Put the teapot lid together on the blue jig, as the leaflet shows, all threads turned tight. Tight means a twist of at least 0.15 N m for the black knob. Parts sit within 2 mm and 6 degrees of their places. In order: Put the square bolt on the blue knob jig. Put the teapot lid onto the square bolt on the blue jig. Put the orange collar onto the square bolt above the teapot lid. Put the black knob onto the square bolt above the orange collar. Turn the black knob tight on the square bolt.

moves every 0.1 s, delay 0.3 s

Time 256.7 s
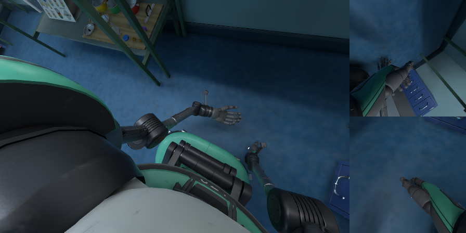C573 R563725236466580548581551472033t569588587i532631608m505641615r480633609l454611595e550593205 L541663276587456476458410512000t564409585i522441616m505440623r488441619l470448601e454593255 E531554

Rm500502496
Rm500502495
Rm500503494
Rm500501498
Rm500498503
hold
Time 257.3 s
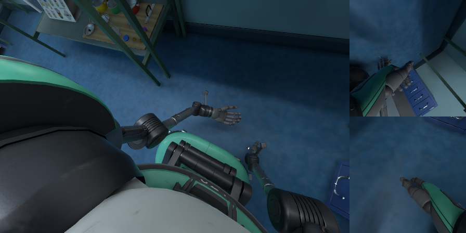C573 R563726235466581548581551472034t569588587i532631608m506643611r479633609l454611595e550593205 L541663276587456476458410512000t564409585i522441616m505440623r488441619l470448601e454593255 E531554

hold
Rm500498502
hold
Rm499498502r499500499
hold
R498500500m499498502
hold
Rm499498502
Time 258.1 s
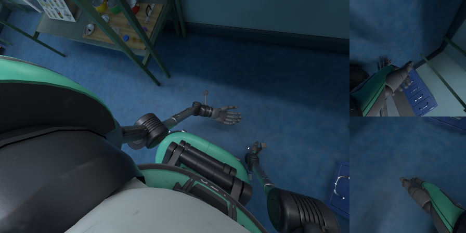C573 R563726235466581548581551472033t569588587i532631608m506641613r479632610l454611595e550593205 L541663276587456476458410512000t564409585i522441616m505440623r488441619l470448601e454593255 E531554

Re504500498
R498500500
hold
R497500499i500502499m501499500r500502499l499502499
R500500500500500500500i500503498m501501499r500503499
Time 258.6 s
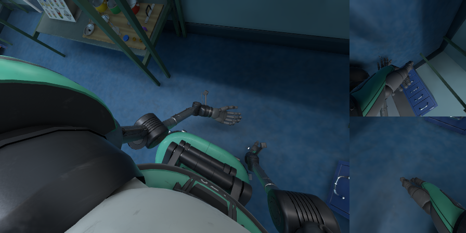C573 R563726236466581548582551472033t569588587i532631608m504641614r478632609l454611595e550593205 L542663276587456476458410512000t564409585i522441616m505440623r488441619l470448601e454593256 E531554

Rr500502499
Rm500502499l500500499
Rm500501499
Rm500501499
hold
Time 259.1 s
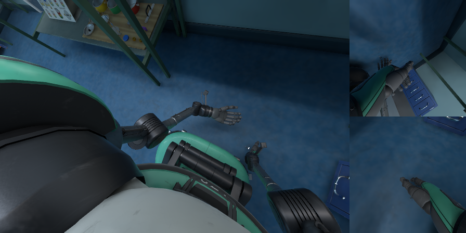C573 R563726235467581548582550472035t569588587i532634607m506642613r478635608l453613594e550593206 L541663276587456476458410512000t564409585i522441616m505440623r488441619l470448601e454592255 E531554

hold
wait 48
R500499500e502501489
R502497500e504501479
R504495500e505500477
R507494499e506500478
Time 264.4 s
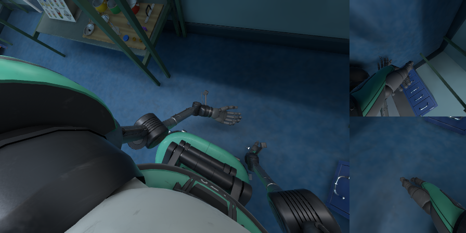C573 R563726235466581548582550472036t569588587i532634606m506643612r478634608l453613593e550593206 L541663276587456476458410512000t564409585i522441616m505440623r488441619l470448601e454593255 E531554

R507494499e507499479
R508493500e509499481
R509492501e510497482
R509491500e511497483
R509491500e511496486
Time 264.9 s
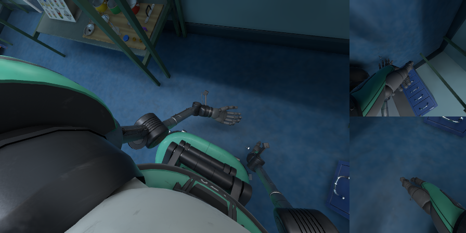C573 R565723235467581548582550472036t569588587i532634606m506643612r478634608l453613593e553593195 L541663276587456476458410512000t564409585i522441616m505440623r488441619l470448601e454592256 E531554

R508492499
R506493500
R505495500
R502497500
hold
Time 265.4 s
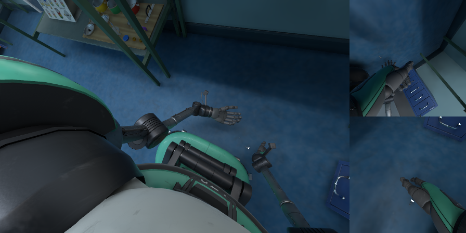C573 R570719235467581548582550472036t569588587i532634606m506643612r478634608l453613593e560591185 L541663276587456476458410512000t564409585i522441616m505440623r488441619l470448601e454593256 E531554

hold
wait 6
R500498503501500500500
R500497506504500500500
R501495509506500500500
R500494511508500500500e500500498
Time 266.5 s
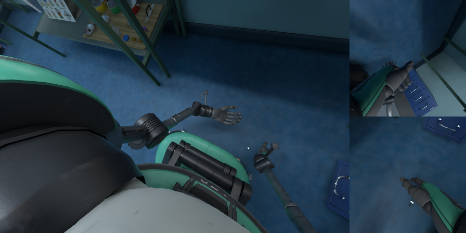C573 R571718235466581548582550472036t569588587i532634606m506643612r478634608l453613593e561590184 L541663276587456476458410512000t564409585i522441616m505440623r488441619l470448601e454593255 E531554

R499492514509500501500
R497491514510499502500
R494489515511499504500e496500495
R492489512510498505500e498499495
R491490511509497506500e497499495
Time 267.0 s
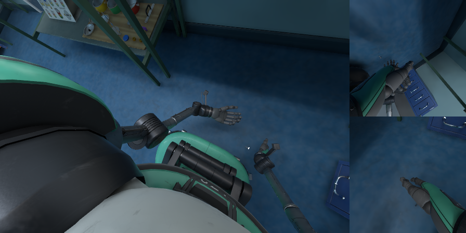C573 R571715241466575557581554478036t569588587i532634606m506643612r478634608l453613593e560590183 L541663276587456476458410512000t564409585i522441616m505440623r488441619l470448601e454593255 E531554

R489492506507497507500
R488494502504497508500
R488495498502497508500e498499494
R490497495499497507500e495499494
R489500490497497507500e494499494
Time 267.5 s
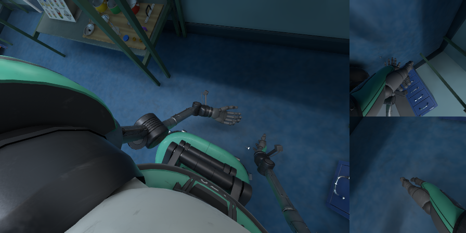C573 R565709247455559567575566493036t569588587i532634606m506643612r478634608l453613593e557590180 L541663276587456476458410512000t564409585i522441616m505440623r488441619l470448601e454593255 E531554

R493501488496498506500e496499495
R495503487495498505500e497499495
R497503487494499504500e497499496
R498503489494499503500
R499502491496499502500
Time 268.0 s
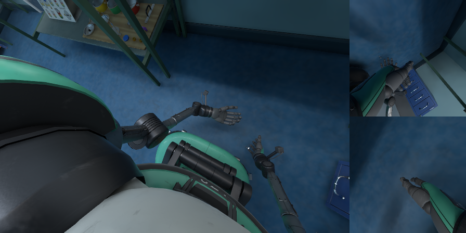C573 R560708244445555563567574494036t569588587i532634606m506643612r478634608l453613593e555590178 L541663276587456476458410512000t564409585i522441616m505440623r488441619l470448601e454592256 E531554

R500502493497500501500
hold
hold
hold
hold
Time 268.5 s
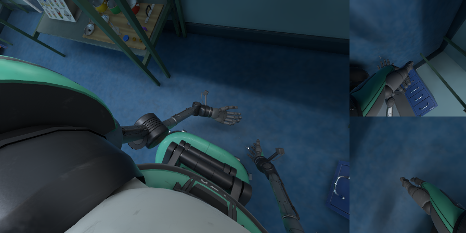C573 R559710238442558557563576488036t569588587i532634606m506643612r478634608l453613593e555589176 L541663276587456476458410512000t564409585i522441616m505440623r488441619l470448601e454593256 E531554

Ri501502498m500503498r500503498l500502498
Ri501508492m500509492r499509492l498507494
Ri502512487m500513486r499512486l497510489
Rl498508491
hold
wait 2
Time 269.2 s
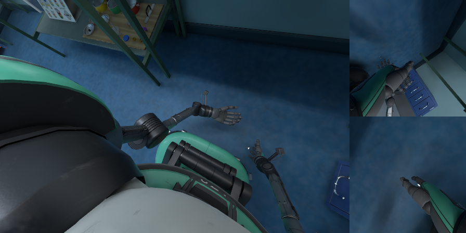C573 R559710238442558557563576487044t569588587i534641599m506652604r477643600l451620587e555589176 L541663276587456476458410512000t564409585i522441616m505440623r488441619l470448601e454593256 E531554

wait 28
R499501500i499496506m500495506r500498502l501496505
R499503500i499490511m500489512r501493507l502492510
R500505500i499489512m500489512r501492507l502490510
R500506500i500496504m500495505r501495504l501497503
R500506500i499496503m500496504r500502497l501498502
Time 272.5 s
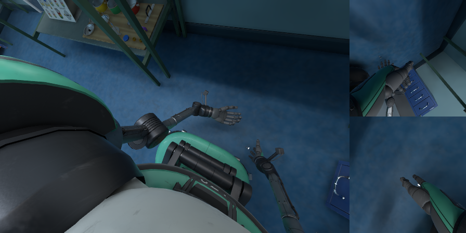C573 R559711238442558557563576487046t569588587i534644596m506654602r478642601l451622584e555590177 L541663276587456476458410512000t564409585i522441616m505440623r488441619l470448601e454593256 E531554

R500506500m500497502r499503496l501498502
R500506500r499503496
R500506500r499503496
R500504500
R500503500r500503496
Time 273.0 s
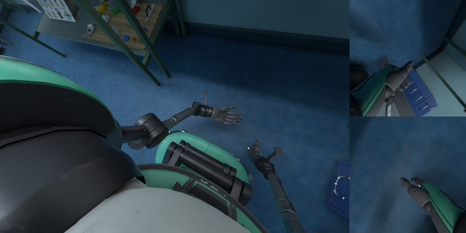C573 R559714238442558557563577487036t569588587i532633606m506643612r479634609l453614593e555591181 L541663276587456476458410512000t564409585i522441616m505440623r488441619l470448601e454593256 E531554

hold
R500501500r499507492
Rt499500500i500498502m500498502
Ri500497503m500497503r499506494l500499501
Rt498501500i500496503m500496503r500502497l500498502
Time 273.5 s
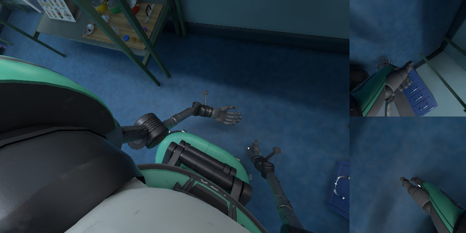C573 R559716238442558557563576487035t569588587i532633606m506643612r479634609l454613594e554592185 L541663276587456476458410512000t564409585i522441616m505440623r488441619l470448601e454593256 E531554

Rt496503499i499496503m500495503r500500499l501497502
Rt496503499i499496503m500496503
Rt502498500i500505497m500505496r500501499l499502498
Rt504497501i501506496
Rm500505496
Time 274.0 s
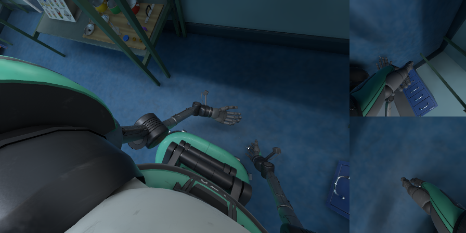C573 R559716238442558557563576487028t566590586i532628610m506637616r478635608l454610596e554592185 L541663276587456476458410512000t564409585i522441616m505440623r488441619l470448601e454593256 E531554

hold
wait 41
R500500500
R500502500
R500503500
R500504500
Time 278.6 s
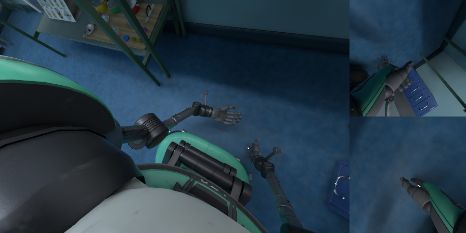C573 R559716238442558557563576487036t569587587i532634607m506643612r478635608l453613594e554592185 L541663276587456476458410512000t564409585i522441616m505440623r488441619l470448601e454593256 E531554

R500504500
R500503500
R500503500
R499503500
hold
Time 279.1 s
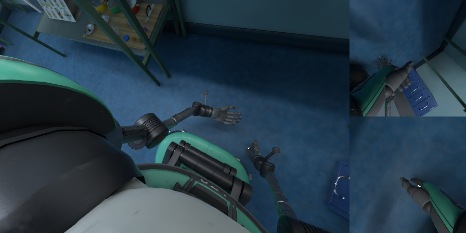C573 R559717238442558557563577487036t569587587i532634607m506643612r478635608l453613594e553592190 L541663276587456476458410512000t564409585i522441616m505440623r488441619l470448601e454592256 E531554

R500501499
hold
R500500500
hold
hold
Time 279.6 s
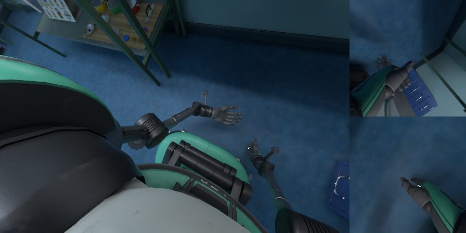C573 R559719238442558557563576487036t569587587i532634607m506643612r478635608l453613594e553593193 L541663276587456476458410512000t564409585i522441616m505440623r488441619l470448601e454593256 E531554

hold
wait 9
Rm499501500
hold
hold
hold
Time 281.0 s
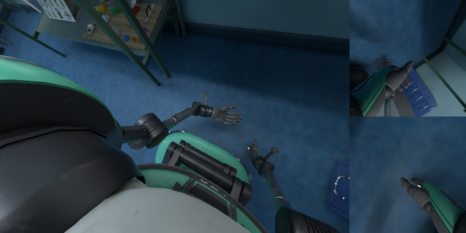C573 R559719237442558557564576487036t569587587i532634607m506643613r478635608l453613594e553593193 L541663276587456476458410512000t564409585i522441616m505440623r488441619l470448601e454593256 E531554

hold
Rm499501498
hold
Rm499502498
hold
hold
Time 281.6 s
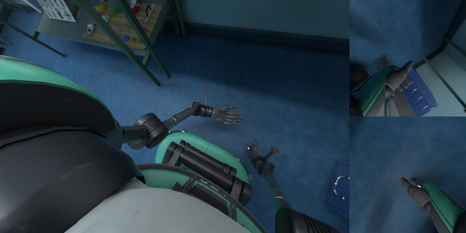C573 R559719237442558557564576487036t569587587i532634607m506642613r478635608l453613594e553593193 L541663276587456476458410512000t564409585i522441616m505440623r488441619l470448601e454592256 E531554

hold
R500500500
hold
Rm499502498
Rm499503497
hold
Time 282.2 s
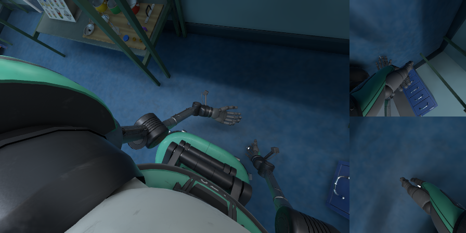C573 R559719237442558557564576487036t569587587i532634607m506642613r478635608l453613594e553593194 L541663276587456476458410512000t564409585i522441616m505440623r488441619l470448601e455593256 E531554

Rm500502499
Rt509485508i498499500m500501499
Rt507449524i494499500m499498499r502500499l502502499
Rt483414531i491499499m498492498r505499498l507506496
Rt446401515i491497500m498492496r507494499l509508494
Rt445426497m498493497r506494498l510508493
Rt463460487m498500495r504500496l508506495
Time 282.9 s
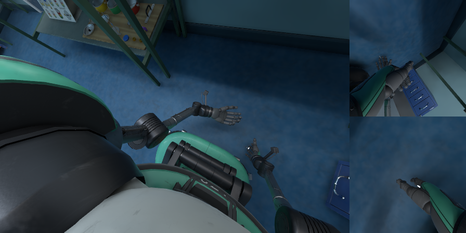C573 R559719237443559557564575486052t577569597i530632607m506641613r479634609l454613593e553593194 L541663276587456476458410512000t564409585i522441616m505440623r488441619l470448601e454593256 E531554

R500499500t484484490m497498497r504502496l507504496
Rm497498497r504503496
Rt495498497r505501497
Rt498499498m496499499r506501498
R502495500
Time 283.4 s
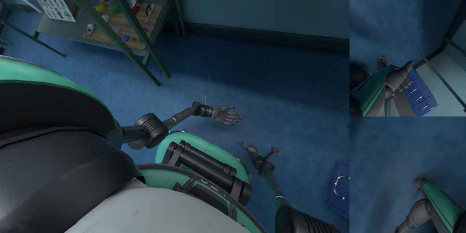C573 R559719238442558557563576487096t519465609i521629607m506632608r483630605l467624585e553593194 L541663276587456476458410512000t564409585i522441616m505440623r488441619l470448601e454593256 E531554

R502488500500501499500m495500501r507500500
R500480500500501500500r508500501
R497474501500501501500m494500501
R498471501500502501500r509499501
R498463502501502501500m493500500r509498501
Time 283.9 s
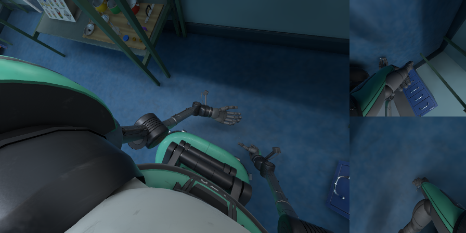C573 R560717238442558557564576487096t515463606i521629607m506630607r484632602l469625584e554592187 L541663276587456476458410512000t564409585i522441616m505440623r488441619l470448601e454592256 E531554

R499450504501502501500m493500500r510498501
R499438505501502500500m492500500r510498501
R497427509501502500500r511498501
R495418512m491500500
R490413519501502501500r512497501
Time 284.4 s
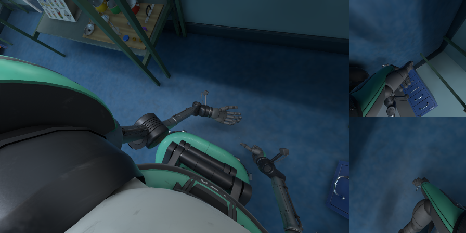C573 R558698238443558558563576485096t515463606i521629607m506630608r485632604l469625584e551585165 L541663276587456476458410512000t564409585i522441616m505440623r488441619l470448601e454592256 E531554

R483410526m490501500
R470419539501501501500e488497498
R455434553501501501500m489501499r513497501e504514516
R444458561501502501500r513496501e510529535
R458482545m488501499r514496501e508525533
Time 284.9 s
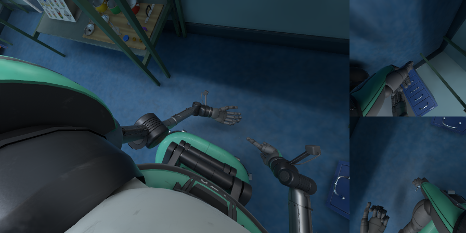C573 R553654247446559560563576483096t515463606i521629607m506629609r485632604l469625584e537574148 L541663276587456476458410512000t564409585i522441616m505440623r488441619l470448601e454592256 E531554

R482496519e505511516
Rm487501499r515497500
hold
Rm486500498
Rr516497500
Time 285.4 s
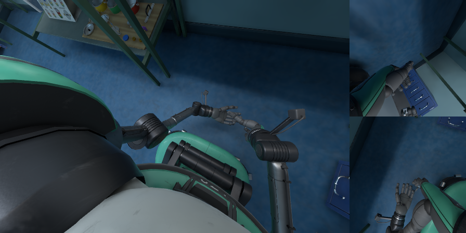C573 R533634270447558562563576482096t515463606i521629607m506630609r485631604l469625584e539582160 L541663275587456476458410512000t564409585i522441616m505440623r488441619l470448601e454592255 E531554

Rm485500498
hold
Rr517497500
Rm484500498
Rr518496500
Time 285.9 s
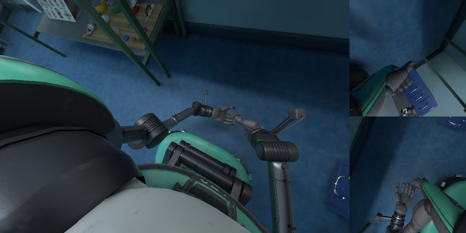C573 R533634270447558562562576482096t515463606i521629607m506630608r485631604l469625584e539582160 L541663276587456476458410512000t564409585i522441616m505440623r488441619l470448601e454593255 E531554

Rm483500498
Rm483500499
Rm482500499r519496501
Rm482499499
hold
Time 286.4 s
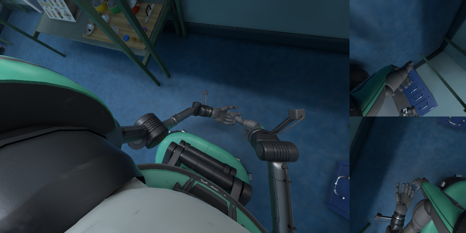C573 R533634270447558562562576482096t515463606i521629607m506630608r486631604l469625584e539582160 L541663276587456476458410512000t564409585i522441616m505440623r488441619l470448601e454593255 E531554

Rm481499498r520495500
Rm481499498
Rr521495500
Rm480499498
hold
